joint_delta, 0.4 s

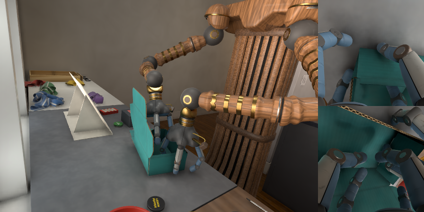R joints 44 61 -102 107 64 -61 12, 616 16 942, 11 46 -88, 56 70 43, 114, tips 0 -24 179, 25 0 179, 0 110 179, -25 0 178. L joints 46 62 -107 107 55 -83 -71, 591 133 883, 5 0 -100, 74 67 4, 72, tips 0 31 186, 60 -1 175, 8 -61 175, -39 -3 180. Torso joints 475. Base. Camera 1061 598 1323, -57 -77 -29, -82 56 11

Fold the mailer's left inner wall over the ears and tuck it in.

R462492503468485515510499t500500500i500500499m500500500r500501499 L502499499500500502499497t500496499i500500500m500500500r506504498 B500500500
